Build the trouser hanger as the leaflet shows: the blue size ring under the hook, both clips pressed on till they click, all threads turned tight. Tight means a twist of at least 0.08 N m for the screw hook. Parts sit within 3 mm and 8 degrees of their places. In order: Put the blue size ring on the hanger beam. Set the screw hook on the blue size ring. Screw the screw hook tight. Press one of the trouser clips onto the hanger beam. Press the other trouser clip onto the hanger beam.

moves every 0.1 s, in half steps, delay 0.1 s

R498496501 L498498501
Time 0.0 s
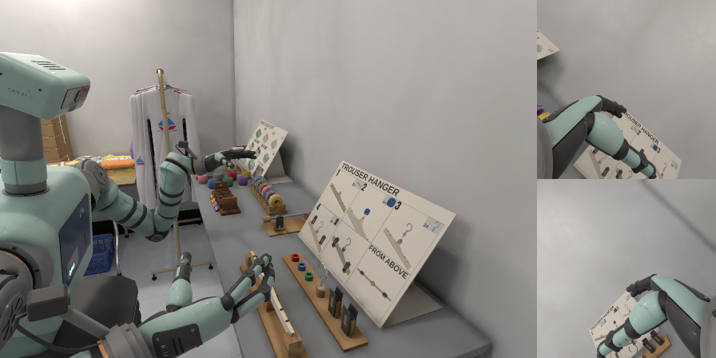C520 R484553323518488598598494481080t513490603i518589604m503590605e410615260 L481559452582495443444510418081t513510603i518411604m503411605e403630477

R496494501 L496494501
R496484501e497486497 L496484501e503496482
R496472501e495472496 L496472501e503488470
R494464498501500498500e493460496 L494462498501500498500e498474470
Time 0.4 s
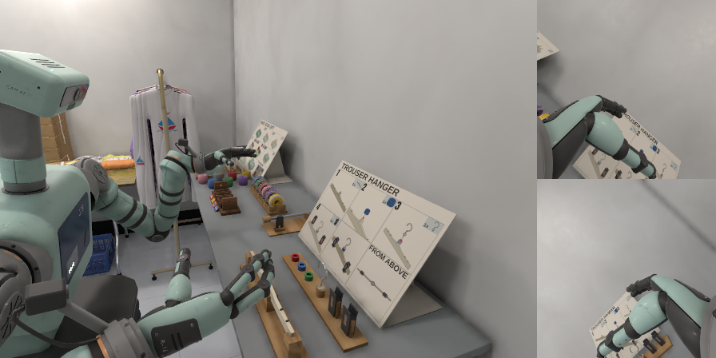C520 R484551323518488598598494481080t513490603i518589604m503590605e410614259 L481557452582495443443510418081t513510603i518411604m503411605e404629476

R494456498e493454494 L494456500e500468473
R496448501e500446492 L496448501e505460474
R498448501e502446492 L498448501e507456477
R499454502e499452496 L499454502e499460481
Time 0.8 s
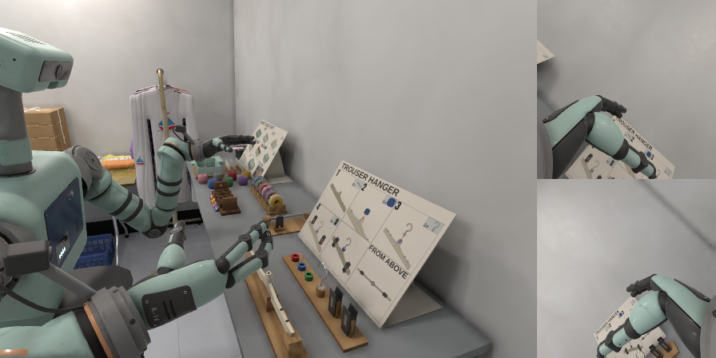C520 R483541323518487598598493481080t513490603i518589604m503590605e410604258 L480547451582494443443511418081t513510603i518411604m503411605e405622470

R498458501e497454497 L499458502e494460484
R498458501e495454496 L498458501e494460486
R498456501e497454497 L496458501e494460484
R498456501e497454497 L498458501e496460484
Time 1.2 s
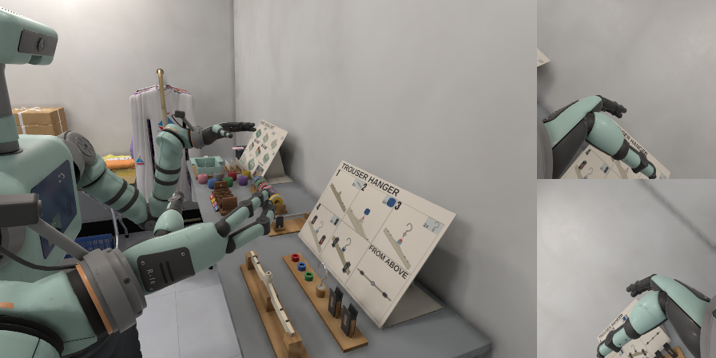C520 R484532323518487598598493481080t513490603i518589604m503590605e409593257 L481537451582494443443511418081t513510603i518411604m503411605e404613466

R498460501e497456497 L499460502e493462488
R498458501e497456497 L498460501e495460488
R498456501e497454497 L498458501e498460487
R497458503e497456497 L497460503e496460486
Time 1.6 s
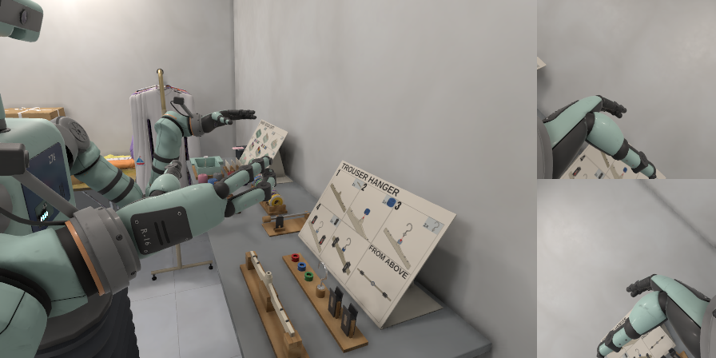C520 R484523323518487598598493481080t513490603i518589604m503590605e409583256 L481529451582494443443511418081t513510603i518411604m503411605e403604463

R497460503e496456499 L497460503e495462488
R498460501e497456497 L498460501e497460489
R498458501e497454497 L498458501e500460487
R498458501e499456498 L498458501e500460487
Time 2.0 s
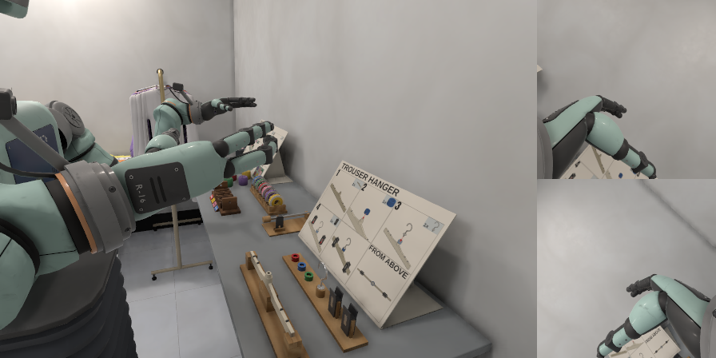C520 R484514323518487598598493481080t513490603i518589604m503590605e408573256 L481520451582494443444511418081t513510603i518411604m503411605e403595461

R498460501e497456497 L498460501e500460487
R498462501e497458497 L498462501e500462487
R498462501e496458499 L498464501e500464487
R498464501e496460499 L498468501e496466484
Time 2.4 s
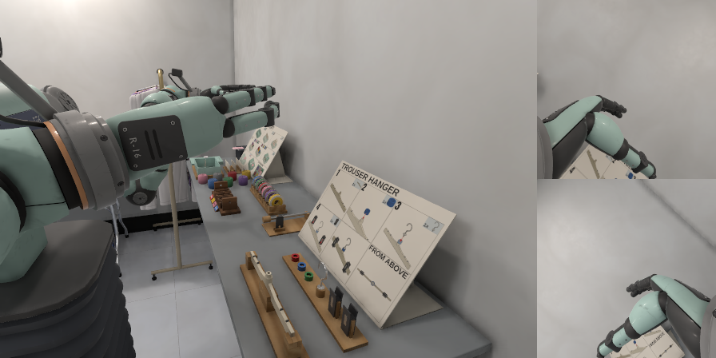C520 R484506323518487598598493481080t513490603i518589604m503590605e407564255 L481512451582494443443511418081t513510603i518411604m503411605e403587458

R498472501e491464502 L497474503499500502500e491470483
R497484503e494476500 L497484503e494482484
R497492503e498490499 L498492501e500494487
R498498501499500502500e502500499 Le504502495
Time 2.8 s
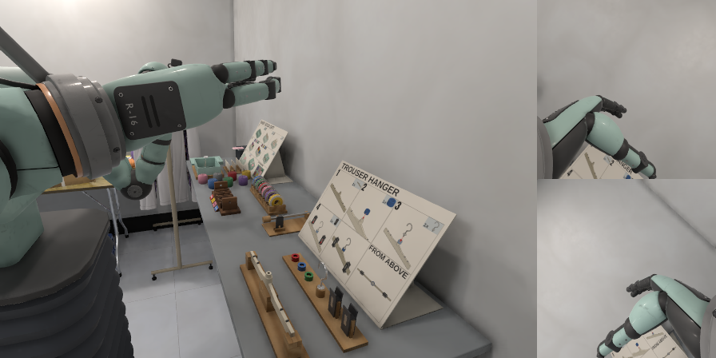C520 R484502323518488598598493481080t513490603i518589604m503590605e406556255 L481508451582495443443510418081t513510603i518411604m503411605e402580455

hold
hold
hold
B501502500
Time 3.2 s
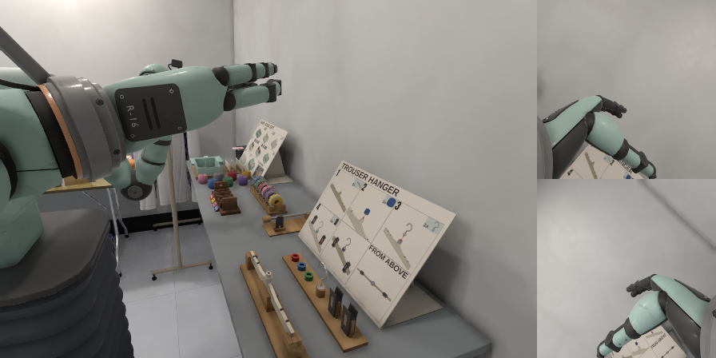C520 R484502323518488598598494481080t513490603i518589604m503590605e406556255 L481508451582495443443510418081t513510603i518411604m503411605e402581454

B507510500
R496494505 B515522500
R501494517498500499500 B522533500
B527541500
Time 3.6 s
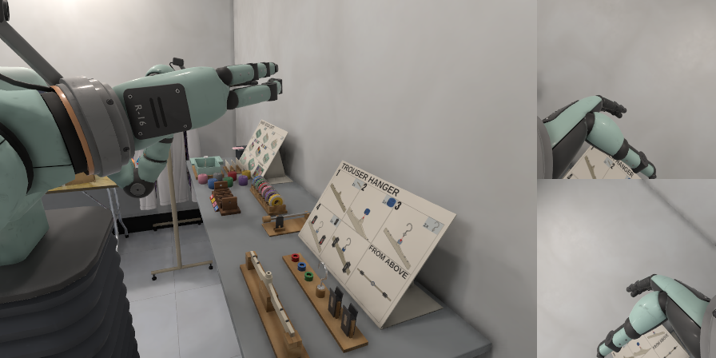C520 R485502327518487597598494481080t513490603i518589604m503590605e408556260 L482506456582495443443511418081t513510603i518411604m503411605e404581460

B531546500
R505496512 B532547500
B529543499
B524536499
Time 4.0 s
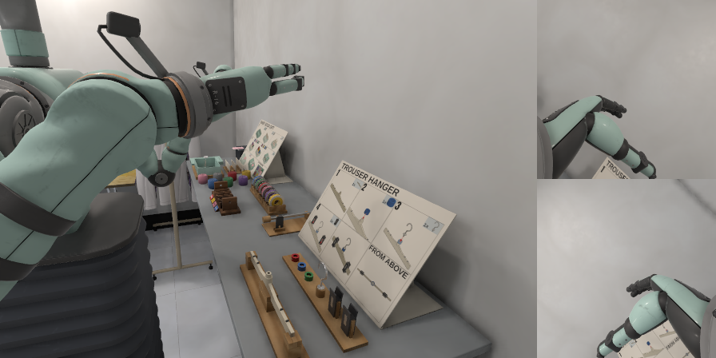C520 R495501356518489598598494481080t513490603i518589604m503590605e415556282 L492508484582495443443509418081t513510603i518411604m503411605e411581482

B517525500
B508512500
hold
hold
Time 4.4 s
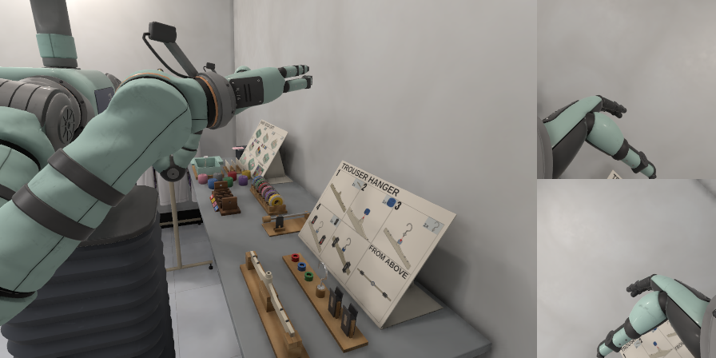C520 R498501365518489598598494481080t513490603i518589604m503590605e418557295 L495508494582495443443510418081t513510603i518411604m503411605e416581494

hold
hold
hold
hold
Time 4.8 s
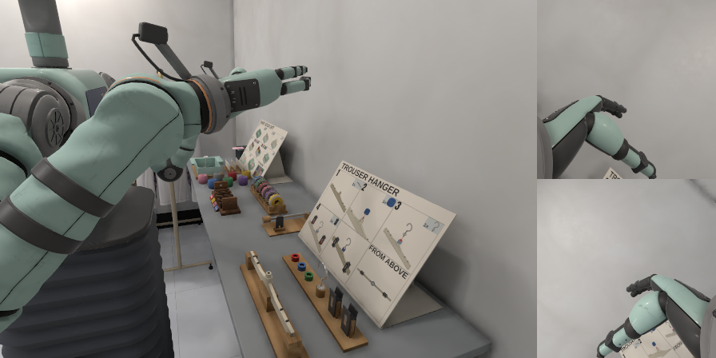C520 R497502362518488598598494481080t513490603i518589604m503590605e419556295 L494507490582495443443510418081t513510603i518411604m503411605e416580494

hold
hold
hold
hold
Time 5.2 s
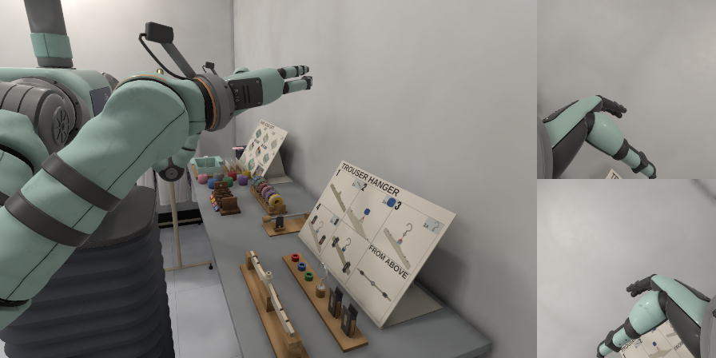C520 R498501364518488598598494481080t513490603i518589604m503590605e419556295 L495508492582495443443510418081t513510603i518411604m503411605e416580494

L498498501 E489512
E464538
E433571
E409596
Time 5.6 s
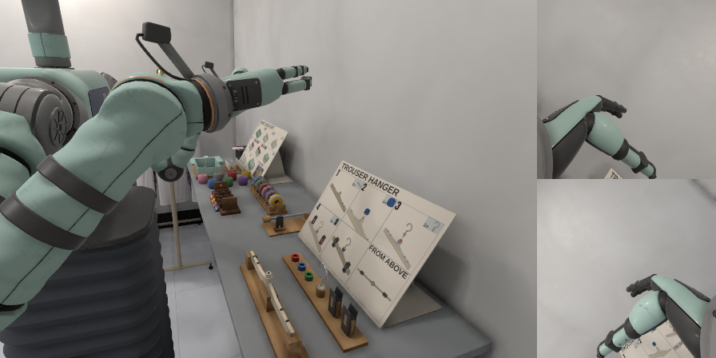C520 R497501363518488598598494481080t513490603i518589604m503590605e419556295 L495508491582495443443510418081t513510603i518411604m503411605e415581494

E400605
E411594
E438565
hold
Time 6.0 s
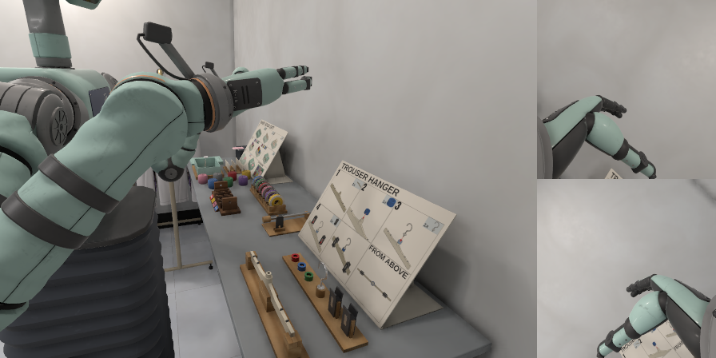C520 R497501363518488598598494481080t513490603i518589604m503590605e419556295 L495508492582495443443510418081t513510603i518411604m503411605e415581494

hold
hold
hold
hold
hold
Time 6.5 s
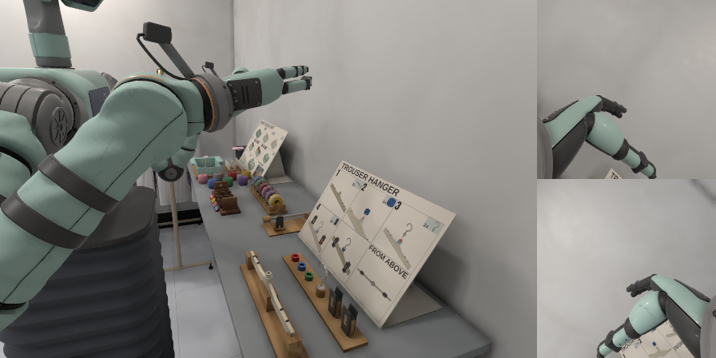C520 R497501363518488598598494481080t513490603i518589604m503590605e419556295 L495508492582495443443510418081t513510603i518411604m503411605e415581494

hold
R497496503502498501500
R498494509510496505500
R499492517520490511500e509502504
R498488523534482517500e511502503
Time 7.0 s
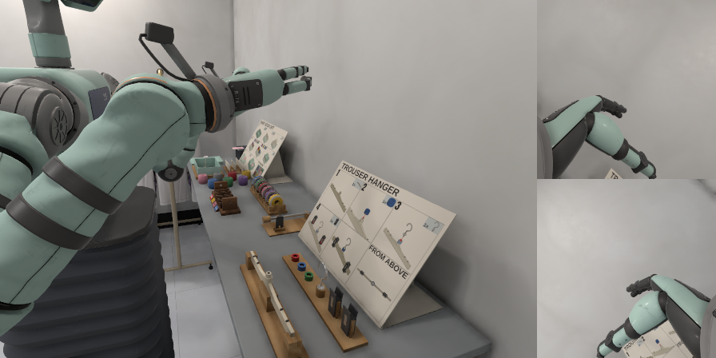C520 R497501364516483597599498483080t513490603i518589604m503590605e420557296 L495508491582495443443510418081t513510603i518411604m503411605e415581494

R500484529547474526500e519506507
R503482532558468535500e526508511
R506482536570462547500e529510515
R512484536579456556500e534512517
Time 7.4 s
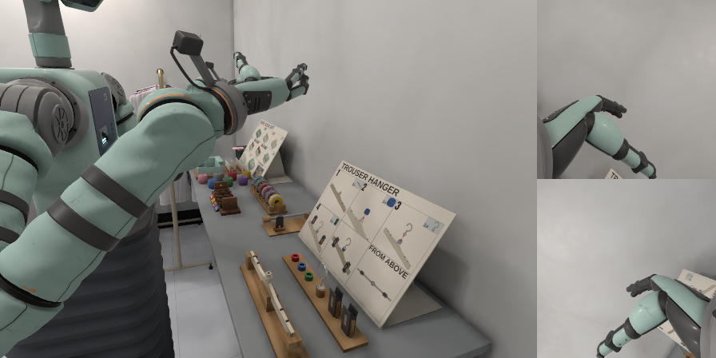C520 R498497370504449586597523508080t513490603i518589604m503590605e424558297 L495508492582495443443510418081t513510603i518411604m503411605e416581494

R521490536585450565500e537510521
R531500535590444576500e540508522
R540512538595440585500
R550530542595440593500
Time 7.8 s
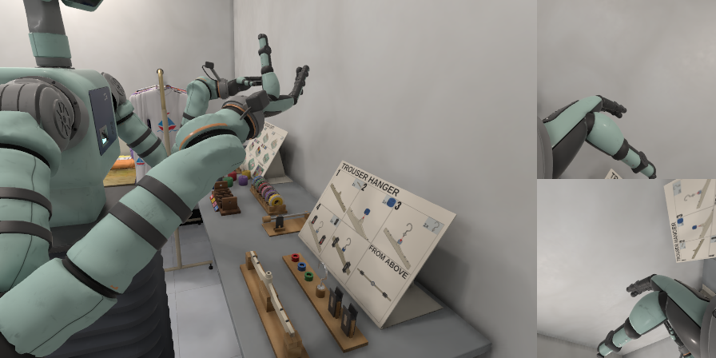C520 R505495376519410539562541566080t513490603i518589604m503590605e432560302 L495508492582495443443510418081t513510603i518411604m503411605e416580494

R554550551596440602500e548496522
R555572561595440606500e548492524
R550594571594444610500e549490525
R539610578588452612500e549486525
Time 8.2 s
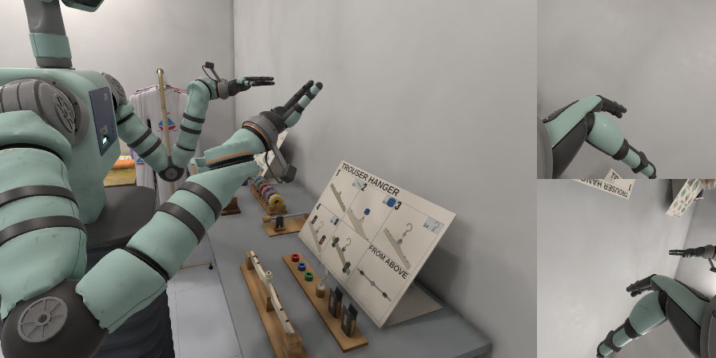C520 R519509387577436497502499600080t513490603i518589604m503590605e443562309 L495508492582495443443510418081t513510603i518411604m503411605e416581494

R526628584583460614500e549484527
R509636583576472611500e548482528
R492640575566484608500e545480527
R479638564558494600500e543480525
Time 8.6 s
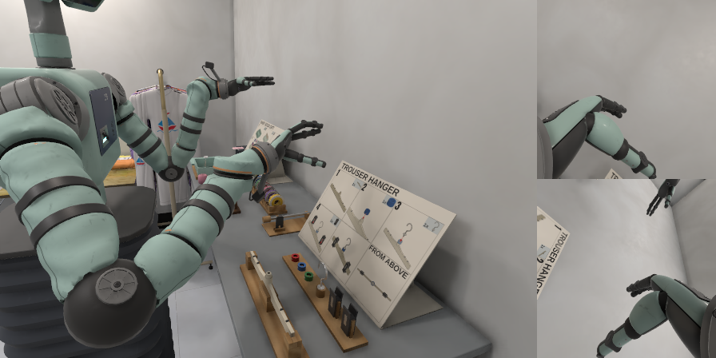C520 R525541405599516505506439579080t513490603i518589604m503590605e453561316 L495508492582495443443510418081t513510603i518411604m503411605e416581494

R468632549549504592500e538480524
R462620534538512583500e536478523
R460608520529518571500e532478524
R463596509521522558500e529480521
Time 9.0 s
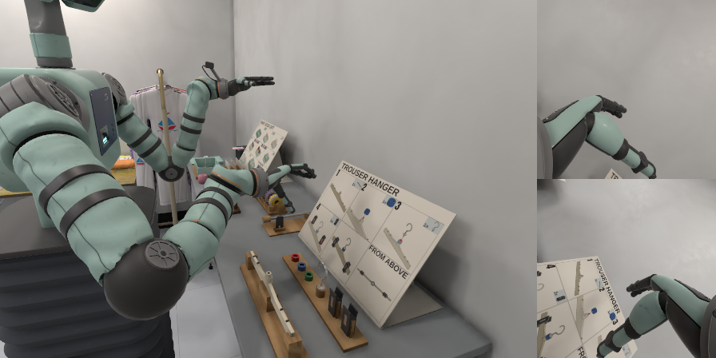C520 R518572415570570516553434553080t513490603i518589604m503590605e461557322 L495508492582495443443510418081t513510603i518411604m503411605e416581494

R465580500516524549500e524484520
R469564494511524538500e520488517
R474548491506520527500e517488514
R481532491504516520500e513488511
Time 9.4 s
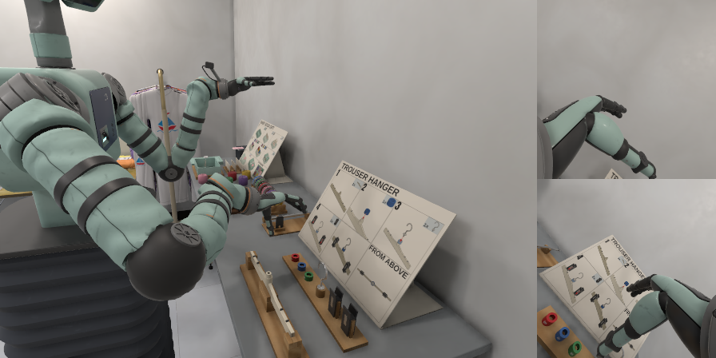C520 R510590415547587515581451534080t513490603i518589604m503590605e466554326 L495508492582495443443510418081t513510603i518411604m503411605e415581494

R488520493501510512500e509492508
R493508496500504506500e505496503
R496500499501502502500e502498501
Re501502502
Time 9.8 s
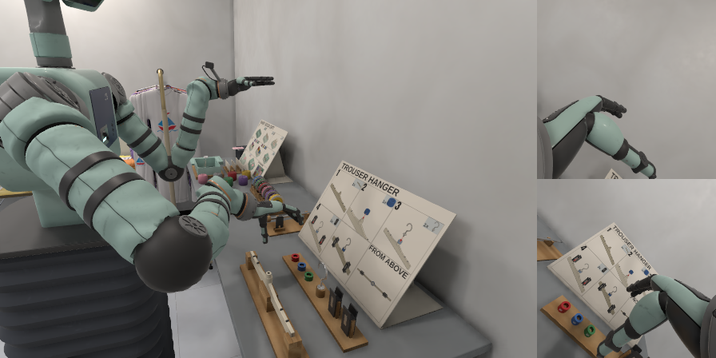C520 R508595413540591513586458528080t513490603i518589604m503590605e468553327 L495508492582495443443510418081t513510603i518411604m503411605e415580494

hold
hold
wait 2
R496494499
hold
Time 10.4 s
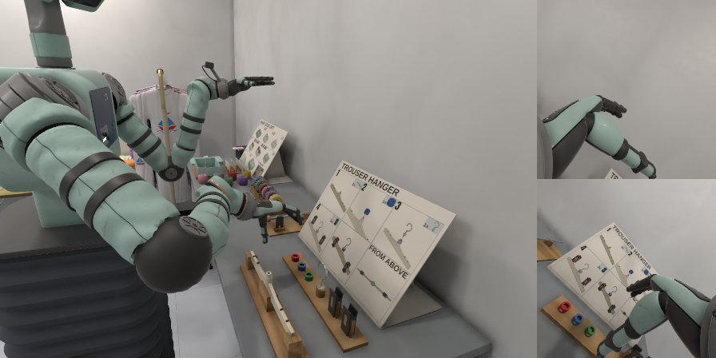C520 R508594414540591513586458528080t513490603i518589604m503590605e468553327 L495508492582495443443510418081t513510603i518411604m503411605e415581494

hold
R498496501
hold
R499498502t500502501i500498501m500498500
R509514508498500507500t500507501i500493501m500492500
R521532515496500514500t500511501i500489501m500488500
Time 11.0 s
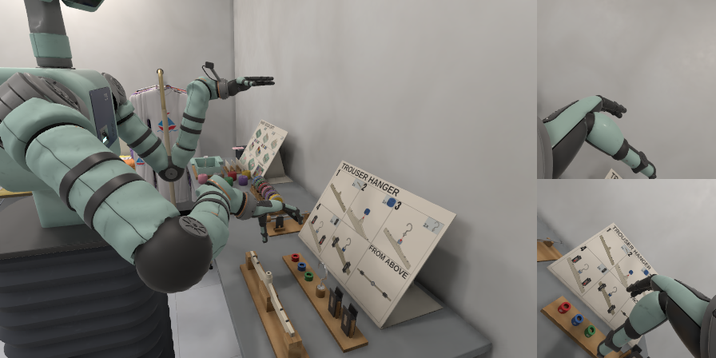C520 R508595414540591513587458528080t513491604i518588605m503588605e468553327 L495508492582495443443510418081t513510603i518411604m503411605e415581494

R532548524493498521500t500512500i500488500m500488500
R540560530491498526500t500512500i500489500m500488500e527494551
R542562532491498527500t500512500i500489500m500488500e529490558
R540560530491498527500t500504500i500493500
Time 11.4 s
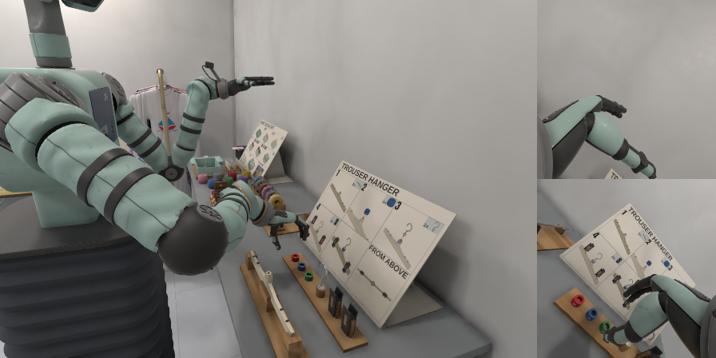C520 R516607419524597508592475530055t513505604i518573605m503573605e472553335 L495508492582495443443510418081t513510603i518411604m503411605e416581494

R532552526491500526500t500511500i500495500m500498500
R524544520492500523500t500501500i500499500m500499500
R519532515495500518500t500504500i500496500m500496500
R513522511496500514500t500508499i500493499m500495499
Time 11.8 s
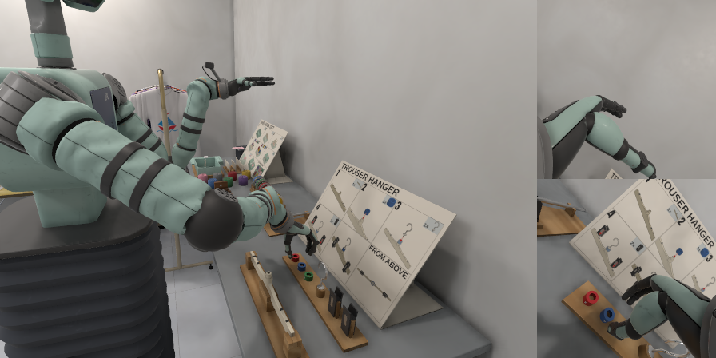C520 R522619424505600501595495532042t513513605i518567605m503568605e476552348 L495508492582495443443510418081t513510603i518411604m503411605e416581494

R507510504498500509500t502524495i500483497m500491498
Rt500502500i500498500m500499500
Rt499493501i500505501
Rt499488502
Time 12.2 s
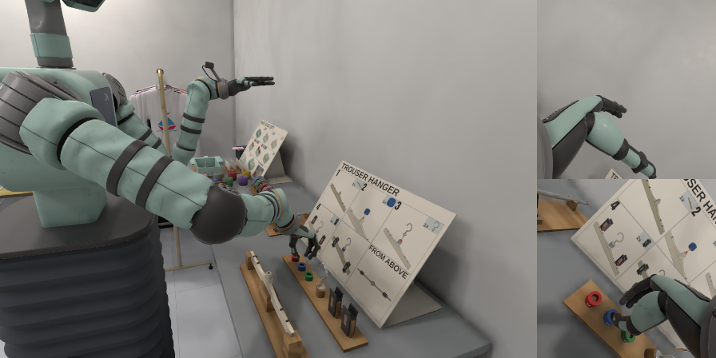C520 R524622425500600500595500532022t514524603i518557605m503562604e477552352 L495508492582495443443510418081t513510603i518411604m503411605e416581494

R498498501
R498498501
R498500499t500502500i500498500m500498500
R498506499t500502500
